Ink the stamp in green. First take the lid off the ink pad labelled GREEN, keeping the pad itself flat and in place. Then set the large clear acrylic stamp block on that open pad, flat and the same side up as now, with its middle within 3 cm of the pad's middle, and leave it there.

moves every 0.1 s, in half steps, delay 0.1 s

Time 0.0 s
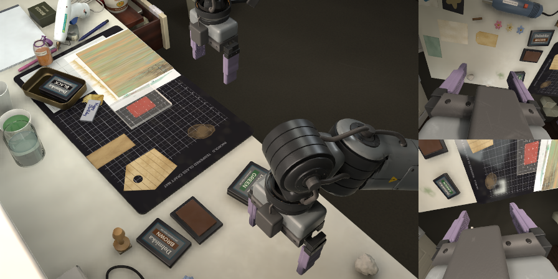C550 R499670446500600500437500577094e511546496 L524667340500600500437500578094e608642354

hold
B499498503
B497491509
B494482518
B491473527
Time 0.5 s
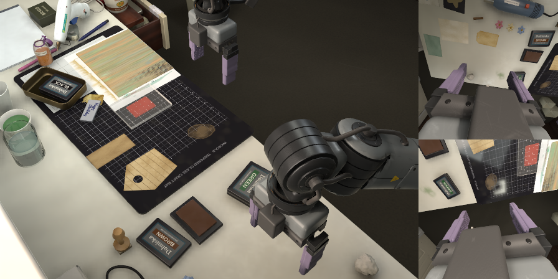C550 R498670446500600500435500576094e510546496 L525667340500600500435500576094e608642356

B488464536
B486457543
B484450550
B483445555
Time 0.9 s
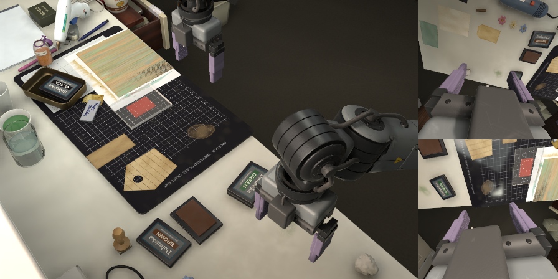C550 R489670447500600500427500568094e497546497 L528667345500600500427500568094e610642368

B482440560
B481437563
B480436565
B480435566
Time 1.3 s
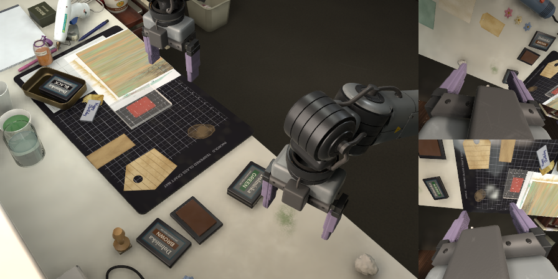C550 R477670446500600500417500556094e474546497 L532667352500600500417500556094e608642390

B481435565
B482437563
B482441560
B483446555
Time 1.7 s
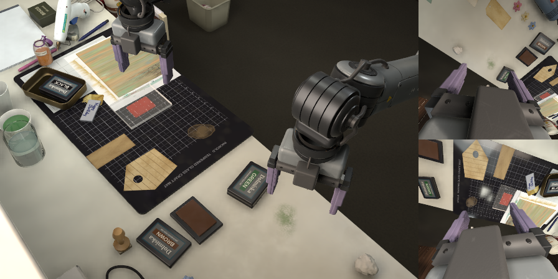C550 R461670441500600500407500536094e450546492 L536667362500600500407500536094e603642413

B485451549
B487458543
B489465536
B491474527
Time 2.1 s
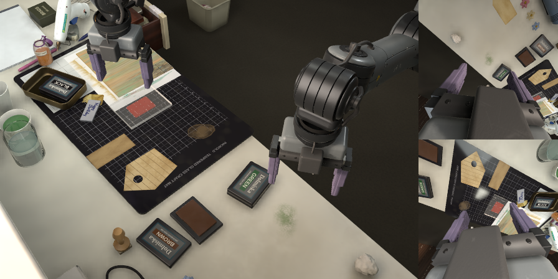C550 R451670436500600500402500522094e432546484 L537667369500600500402500522094e595642430

B493482518
B497491509
hold
hold
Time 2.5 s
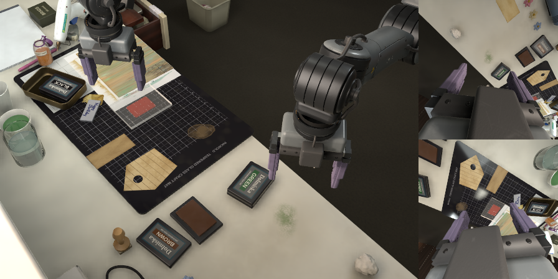C550 R448670435500600500401500517094e425546480 L537667371500600500402500517094e591642437

hold
hold
hold
hold
hold
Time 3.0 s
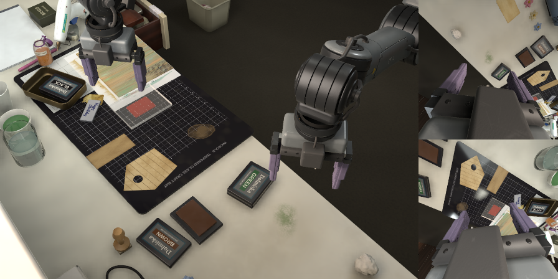C550 R449670434500600500402500517094e426546480 L537667371500600500402500517094e591642436

R496500500
R490500503
R484500505
R480500506498500498500
R477502508
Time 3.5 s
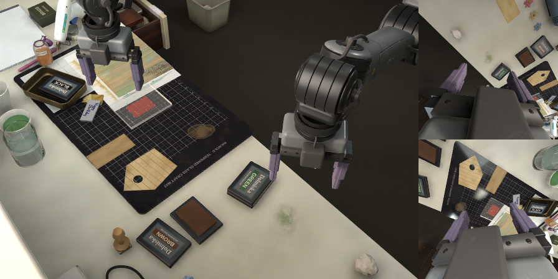C550 R447670435500600500401500517094e425546482 L537667371500600500402500517094e591642436

R473504510498500498500
R471506514496500496500e485518543
R471508516496498494500e482526554
R473514518496498494500e484530549
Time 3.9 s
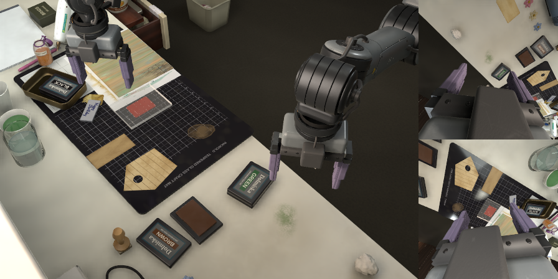C550 R441671437503600497402503517094e422549490 L537667371500600500402500517094e591642436

R478520520497496492500e486532547
R484524521497494490500e486540549
R492530521495494488500e488548547
R503536518493490487500e490554545
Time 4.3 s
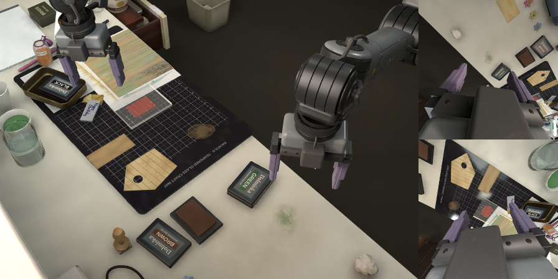C550 R436674441508600495401508515094e419557501 L537667371500600500402500517094e591642436

R515544515493486485500e491562539
R527548510493484485500e493568533
R540552503493480483500e494576523
R554554496490476481500e499580514
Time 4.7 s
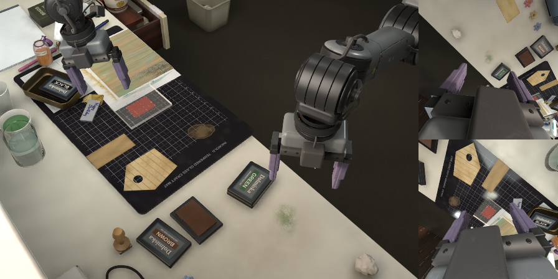C550 R438683445519598491402520505094e417570509 L537667371500600500402500517094e591642436

R569556490488472479500e502584502
R583554481486468479500e507586491
R594550472484464479500e510584477
R602546470484460481500e513580465
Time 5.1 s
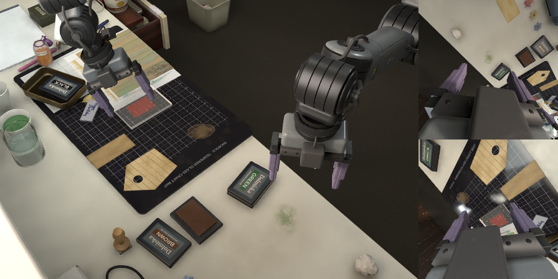C550 R454696442538592489409535480094e418589510 L537667371500600500402500517094e591642437

R609538463482456481500e518578450
R615530462480452482500e521568440
R615524460479448486500e524558428
R613518461477446488500e529550419
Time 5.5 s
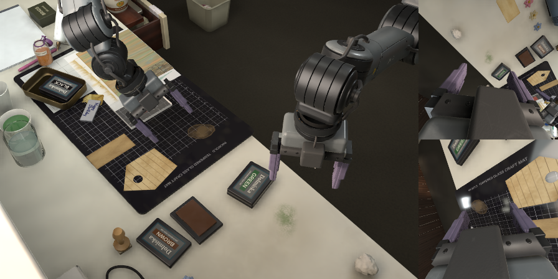C550 R478705435554584493427543447094e422606499 L537667371500600500402500517094e591642437

R609510461475444490500e533538413
R602506466475442492500e534526407
R590504469475440494500e536516405
R578500470476440498500e540504404
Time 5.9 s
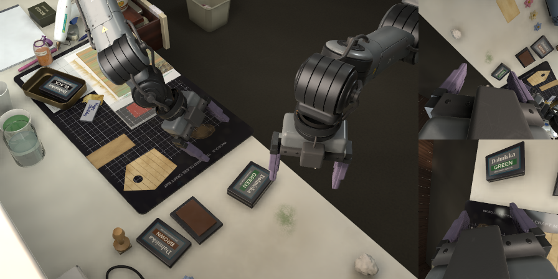C550 R502708427561579503461534415094e429614480 L537667371500600500402500517094e591642437

R566498471474442500500e542492406
R552498470476442504500e543482410
R538498471476444506500e545476414
R528494470477446508500e544468420
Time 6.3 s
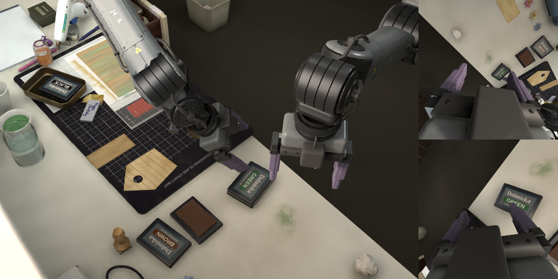C550 R517708420557581516504517401094e438613460 L537667371500600500402500517094e591642437

R514494471479448510500e542462428
R504494470481452512500e543458434
R495492466483456511500e541456442
R487492465483458513500e540456449
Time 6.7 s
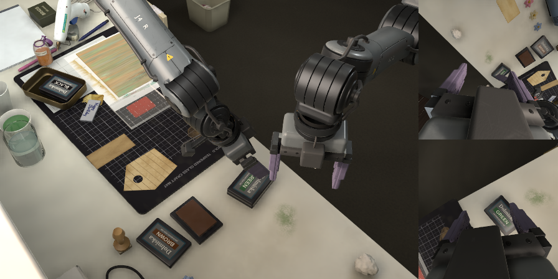C550 R520707414545586522538504408094e447605444 L537667371500600500402500517094e591642437

R483490465485462513500e538456455
R481488465487466513500e535458463
R479488468489470513500e532462469
R480488472491474513500e528466476
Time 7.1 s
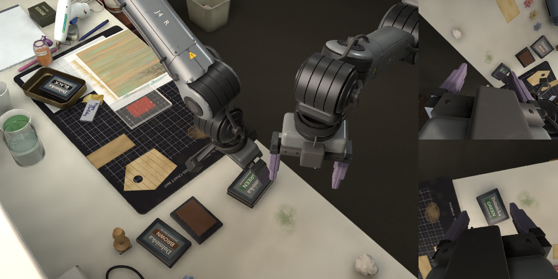C550 R518705407530593523564498423094e455596434 L537667371500600500402500517094e591642437

R482488475493478511500e523468482
R484490479493484509500e517476485
R487492483495488506500e511482491
R491494489496492504500e509486493
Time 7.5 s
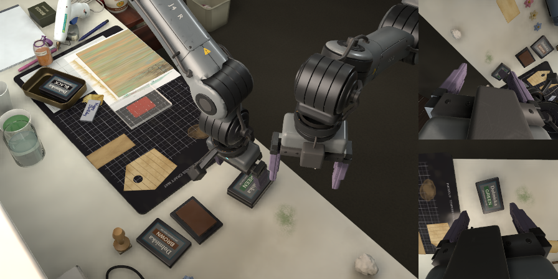C550 R513702400518596521578499437094e461589429 L537667371500600500402500517094e591642437

Re506494496
R500500500
hold
R500498498500500500500
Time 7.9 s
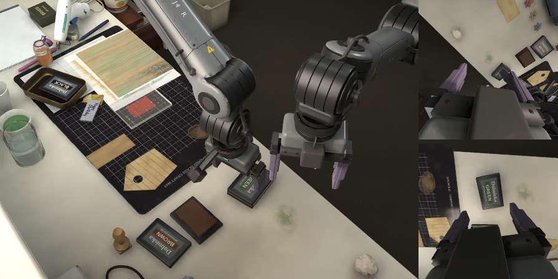C550 R512702398514597519581500441094e462588428 L537667371500600500402500517094e591642437

hold
R500500500 L500502502492500501500
L497508506478504504500
L495516514460506505500
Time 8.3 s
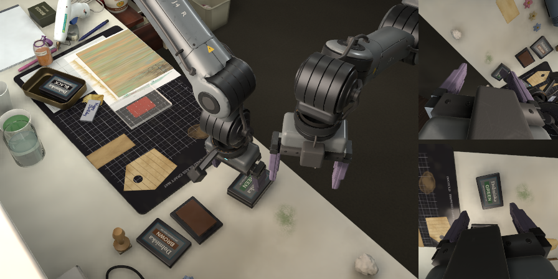C550 R512701398514597519581500441094e462587428 L537667371500600499402500517094e592643437

L490522525444510507500
L485532541439516509500
L477544564442522507500
L475558584460526503500
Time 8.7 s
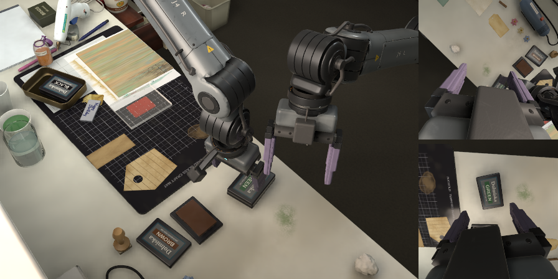C550 R512701399514597519581500441094e462588428 L535671376493592461403503525094e611652442

L475570592488528501500
L467584609510532497500
L459596616522534494500
L456604622523540492500
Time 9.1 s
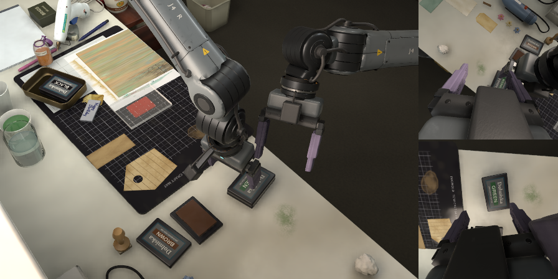C550 R509705403513597520582501442093e460589429 L531682392482584448407504537087e627652441

R500498498502500500500 L500494494500502500500
hold
L494498498502506498493
L496502498
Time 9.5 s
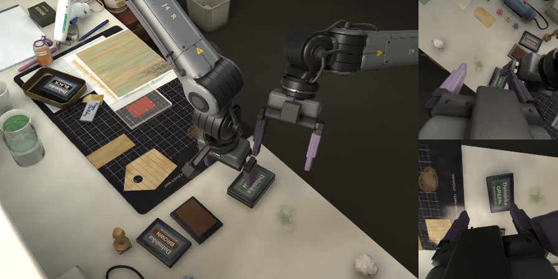C550 R508707405513598518583499444093e458590431 L531684394481583448407501537093e628653442

R504498498502502502500
hold
hold
L509500507502502498508
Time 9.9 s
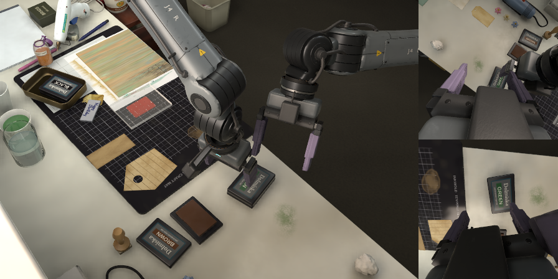C550 R508707405512597519582500443094e458590430 L531684394481584449408502539086e628653443

L520504520502504498500
L523512536504508500500
R500500500 L518520547504510500500
R502500498 L502528550504512498500
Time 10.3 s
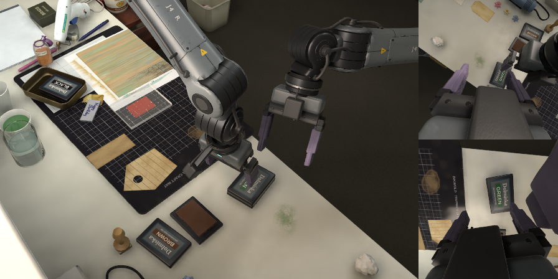C550 R508707404512597519582501443094e459590430 L534686398479585452409502542086e631654447

R505498492500502500500 L488534547504512498500
R507498487502502500500 L475536540504512500500
R509498485502502500500 L469538535504512500500
R511498485 L464542527504512498500
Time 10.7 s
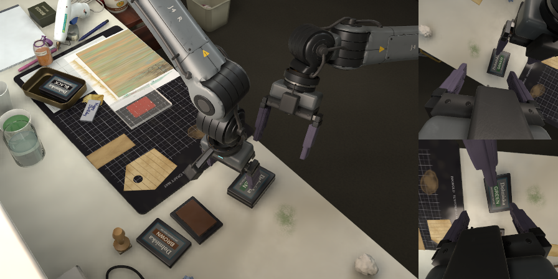C550 R509706403512597520582501442094e460590429 L532693409476587456414502550094e633655450

R511500485500502498500 L461544517504510498500
R509500485500504498500 L464540507504510500500
R507498487 L470532498504508500500
R507498491502502500500 L481522493504506500500
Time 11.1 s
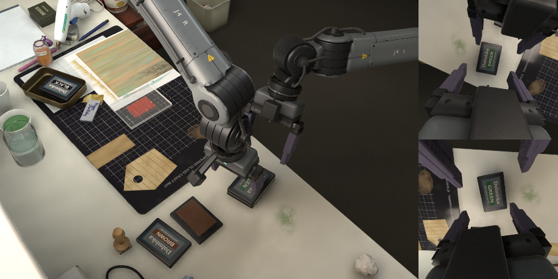C550 R511706399514597520581501441094e463591428 L524702413474588460418501557094e627657453

R503500494 L489514491502504500500
L496508494500502500500
R500500500
hold
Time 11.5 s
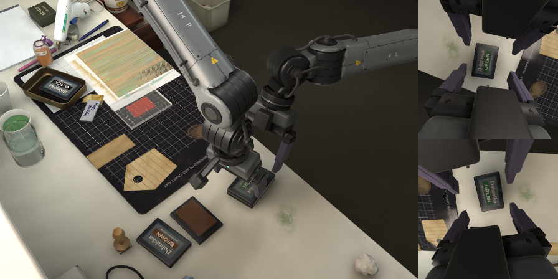C550 R512706398514597521580501440094e464591427 L521705411473589463420501560094e623658455

hold
R506512500 L502510494
R512524501 L503520488
R516532505 L503528486
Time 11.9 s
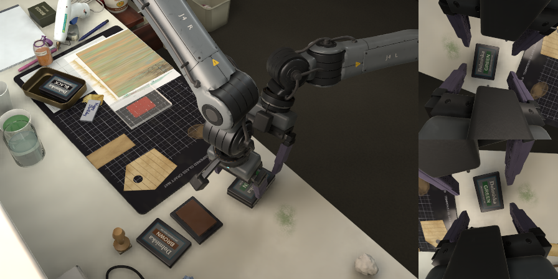C550 R513708398514597521580501440094e465592427 L521707410473589463420501560094e623658455

R515534507500498500487 L499530488500500500487
R509538507 L495532490
R506538505 L495532492
R504532506 L498528494
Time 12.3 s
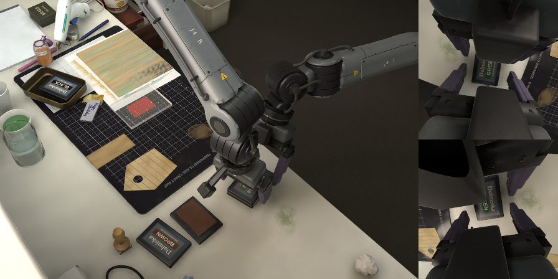C550 R516715399514597521581501441094e469597427 L521713408473589463420501560094e622658455

R502524502 L500522498
R500518500 L500514500
R500510500 L500510500
R500504500
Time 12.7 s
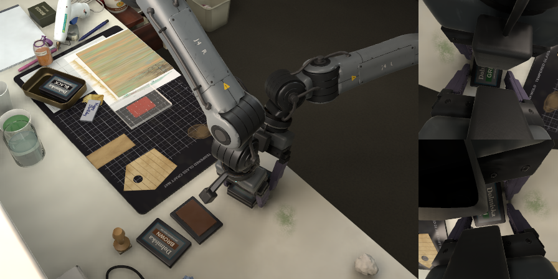C550 R516721400514597521581501441081e471601427 L520718407473589463420501560081e621658455

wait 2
R500500502500500500474 L502500500500500500474
hold
R500500500 L500500500
hold
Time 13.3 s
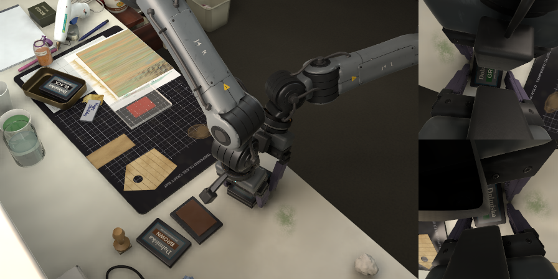C550 R516721400514597521581501441081e471602427 L521719407473589463420501560081e621658455

hold
hold
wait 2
R502500500500502502500 L498498502498500498500
R502500500502502504500 L498494502496500494500
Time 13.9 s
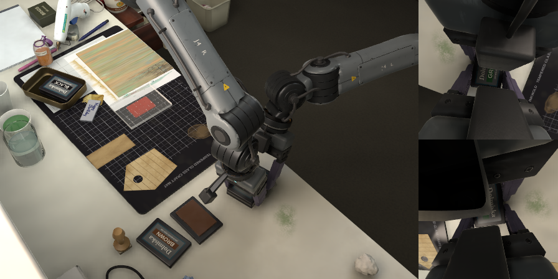C550 R516721400513597521581502441067e471602427 L521719407473589463420501560067e621658455

L498492502495500492500
R500500498505502508500 L498490500493500491500
R498500500505502510500 L496488500491502491500
R500500500505502510500 L498488500491502491500
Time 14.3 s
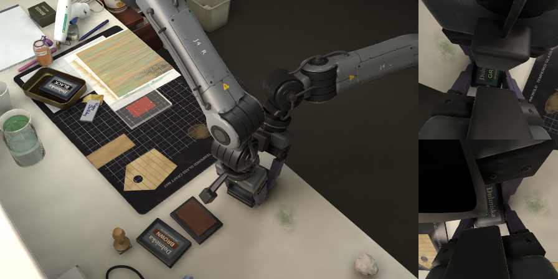C550 R516721400513597521581502441068e472602427 L521718407476589461420504559067e620657453

R500500500505500508500 L496490502
R500502500505500508500 L496492502494502495500
L496492502
hold
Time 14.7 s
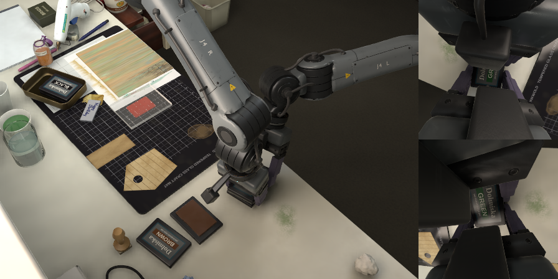C550 R516720400510597523581505441068e474601426 L521717407479589459420509559067e619657451

hold
R500502500504502504518
hold
hold
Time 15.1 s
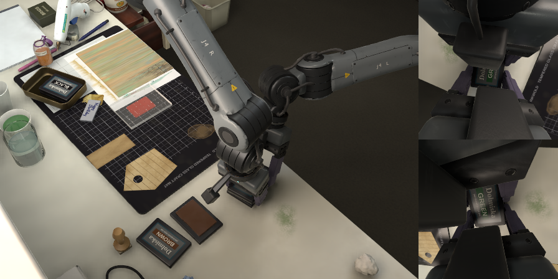C550 R516720400510597523580506441068e474601426 L521717407480589459420509559067e619656451

hold
hold
hold
R498496496
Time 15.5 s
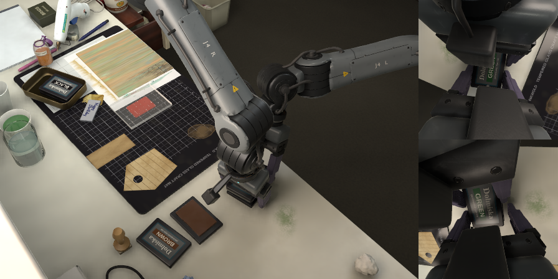C550 R516720400509597524580507441084e475602426 L520716408480588458421511560067e619656449

R489482487 L504492504
R480462474 L507480507502498502500
R471446460 L509472515507500509500
R468442454500504502500 L517470515511500515500
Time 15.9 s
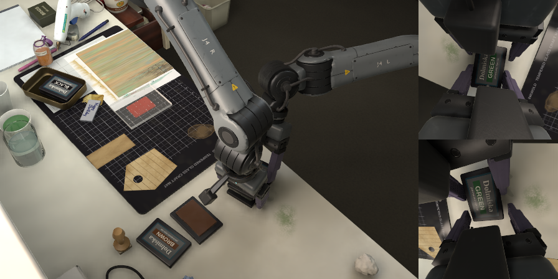C550 R514716397508597524580508441086e475599425 L521714408480588458420510559067e620656449

R477458466500526504500e488472499 L533476487509494511500
R489476483500550506500 L544488454502488504500
R492484495501562508500 L546500430500482502500
R494484500501568510460 L548512420500480500500
